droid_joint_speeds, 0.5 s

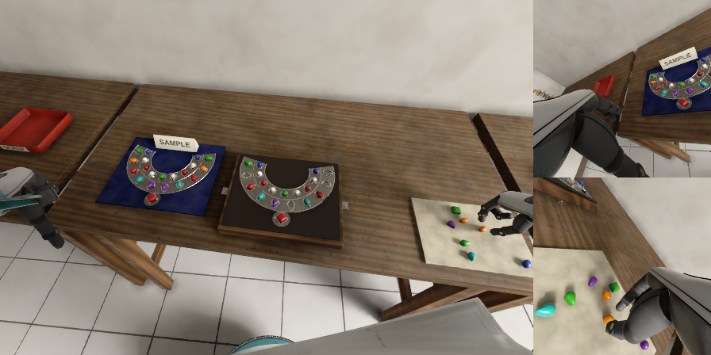R joints -10 30 54 88 61 -79 -55, 283 -595 37, 2 0 -100, 99 14 2, 9, tips 15 29 125, 15 64 126, 6 43 74. L joints 53 70 -57 138 38 -90 81, 412 302 199, 2 1 -100, -94 -34 -2, 96, tips 15 12 123, 21 -106 124, 4 -106 125. Torso joints 366. Base. Head -12 53. Camera 122 -16 594, 59 -13 -80, -21 -98 0

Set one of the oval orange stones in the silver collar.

[0.01, -0.02, -0.03, -0.08, 0.00, 0.06, -0.07, 0.90, 0.000, 0.000, 0.000, 0.000, 0.000, 0.000, 0.000, 0.000, 0.000, 0.00, 0.00, 0.00, 0.00, 0.00, 0.00, 0.00, 0.00, 0.000, 0.000, 0.000, 0.000, 0.000, 0.000, 0.000, 0.000, 0.000, 0.000, 0.000, 0.000, 0.000, 0.00, 0.00]
